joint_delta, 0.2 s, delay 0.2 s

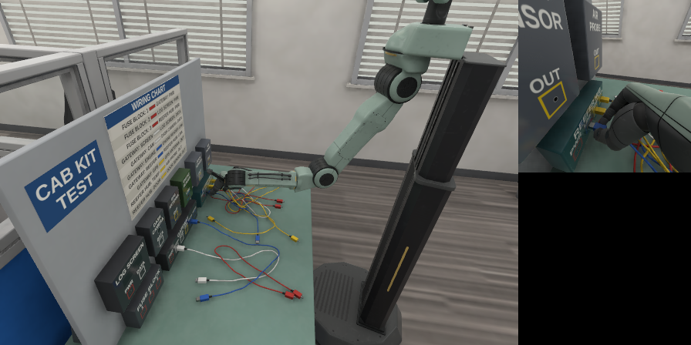R joints -30 25 70 -48 -79 122, 722 179 52, 56 9 -83, 21 -98 3, 2, tips 23 40 148, 21 69 150, 8 54 75, -14 52 67. Torso joints 696. Base. Camera 145 1074 816, 31 -79 -53, -92 -39 4

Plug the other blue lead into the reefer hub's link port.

R503511482500507503498t500521493i504479492m500500501r500501499 B500500500
